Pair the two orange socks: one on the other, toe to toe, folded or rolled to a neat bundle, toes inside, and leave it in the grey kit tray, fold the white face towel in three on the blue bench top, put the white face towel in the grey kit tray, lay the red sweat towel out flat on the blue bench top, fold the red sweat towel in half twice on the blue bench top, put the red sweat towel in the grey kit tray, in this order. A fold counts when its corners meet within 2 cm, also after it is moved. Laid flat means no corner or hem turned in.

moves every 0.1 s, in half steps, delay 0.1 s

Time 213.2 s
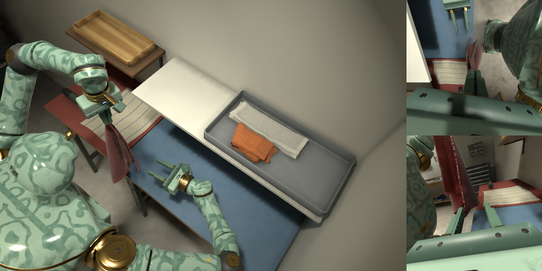C557 R467754377413509549549500587046e532727284 L438687381500600500424500435003e379658413

hold
hold
hold
hold
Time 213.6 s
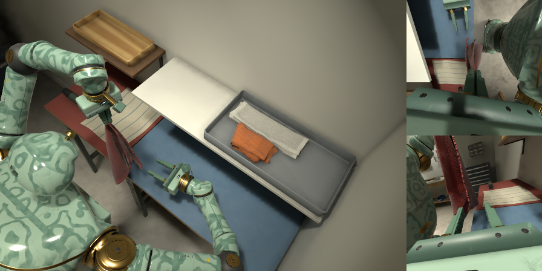C557 R467754377413509549549500587046e532727284 L438687381500600500424500435003e379658413

hold
hold
hold
hold
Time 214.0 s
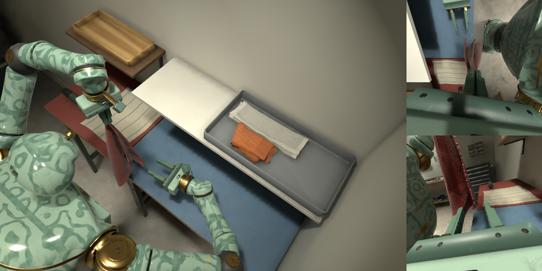C557 R467754377413509549549500587046e532727284 L438687381500600500424500435003e379658413

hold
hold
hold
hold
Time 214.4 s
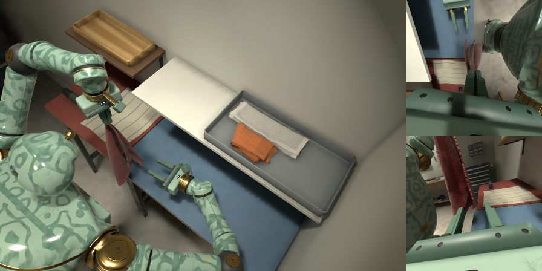C557 R467754377413509549549500587046e532727284 L438687381500600500424500435003e379658413

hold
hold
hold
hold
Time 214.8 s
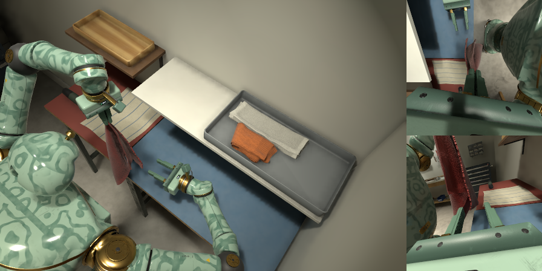C557 R467754377413509549549500587046e532727284 L438687381500600500424500435003e379658413

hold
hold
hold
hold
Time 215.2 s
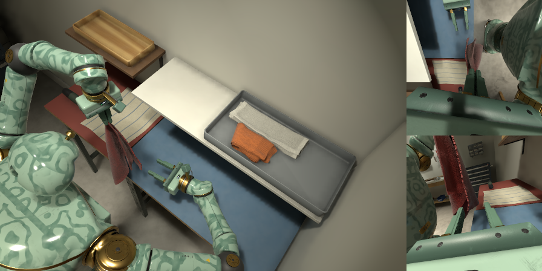C557 R467754377413509549549500587046e532727284 L438687381500600500424500435003e379658413

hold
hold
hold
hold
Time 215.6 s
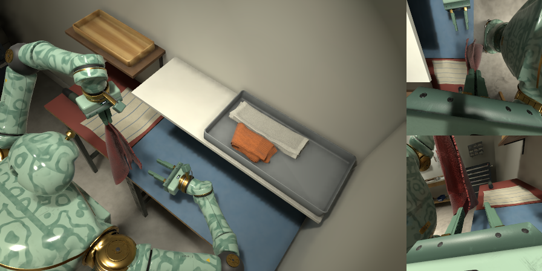C557 R467755377413509549549500587046e532727284 L438687381500600500424500435003e379658413

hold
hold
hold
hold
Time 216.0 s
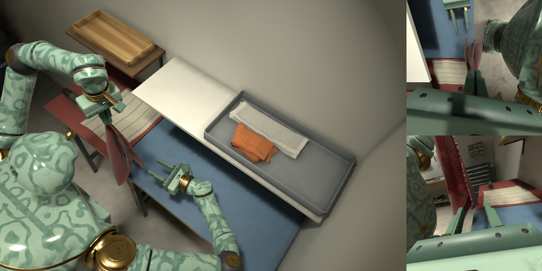C557 R467755377413509549549500587046e532727284 L438687381500600500424500435003e379658413

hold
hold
R495502493500508502500
R489502491500516502500
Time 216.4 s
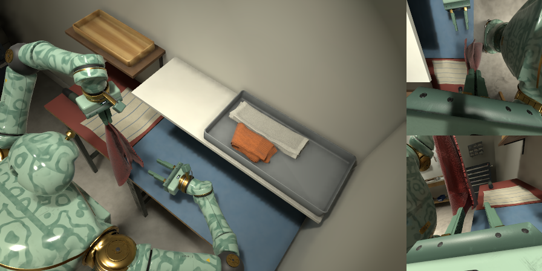C557 R466755377414509551551500586046e532728283 L438687381500600500424500435003e379658413

R481502494500520500500
R472504501500520500497
R464504514e497514512
R459504526500504500492e498514536
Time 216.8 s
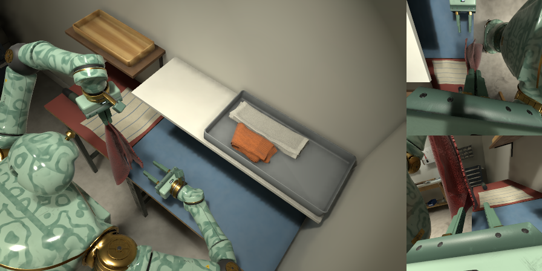C557 R461756378421509561561500579043e531730280 L438687381500600500424500435003e379658413

R458504532e497516542
R463504528500500500484e496516540
R474502519e497512528
R485500510500500500488e498508516
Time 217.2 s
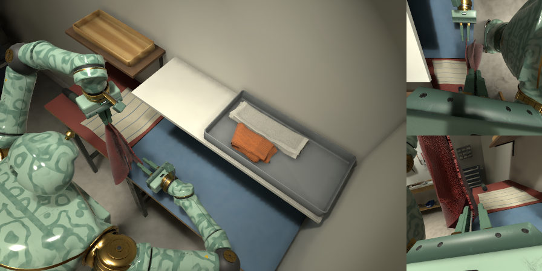C557 R453757384421509561562500579006e530734289 L438687381500600500424500435003e379658413

R491500505e499504508
R496498502e500500504
Re500498500
R498500500
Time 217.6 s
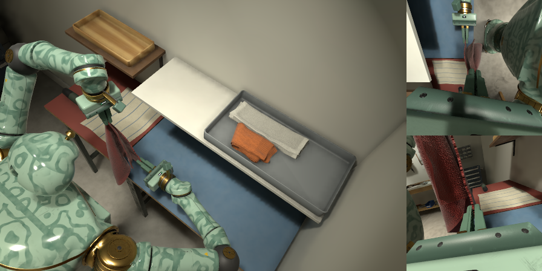C557 R452756384422509561562500579005e530734290 L438687381500600500424500435003e379658413

hold
hold
hold
R498498500
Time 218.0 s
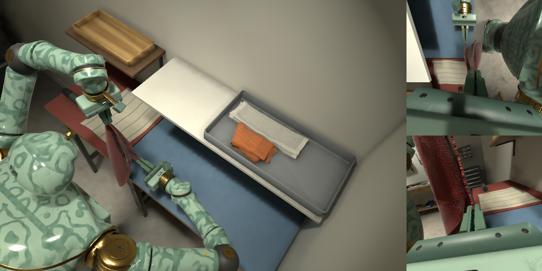C557 R452757384422509561562500579005e530734290 L438687381500600500424500435003e379658413

hold
hold
hold
hold
